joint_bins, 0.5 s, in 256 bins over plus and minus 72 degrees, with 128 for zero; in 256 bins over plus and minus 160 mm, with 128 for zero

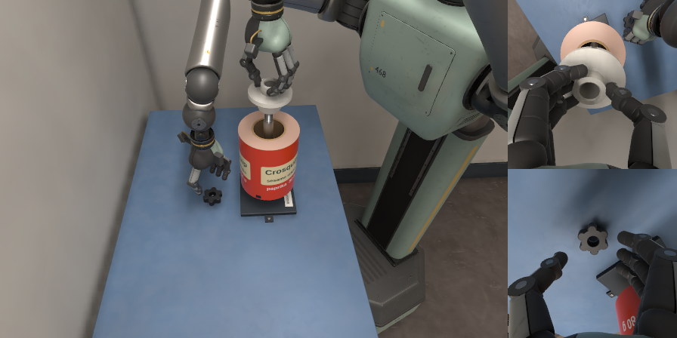R joints 108 27 -128 96 -59 12 -49, 553 -179 86, 1 0 -100, -90 -44 -1, 63, tips 0 -42 145, 23 39 147, 0 39 146, -23 39 146. L joints 142 -8 -103 88 -71 52 -46, 402 -120 392, -2 3 -100, 59 -81 -3, 37, tips 0 24 144, 23 -15 144, 0 -30 147, -23 -23 146. Torso joints 657. Base. Camera 720 438 818, -30 -60 -74, -89 46 -1

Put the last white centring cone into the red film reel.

128 128 128 128 128 128 128 128 128 128 128 128 128 128 128 128 128 128 128 128 119 128 127 134 131 119 134 45 128 128 128 128 128 128 128 128 128 128 128 128 128 128 128 128
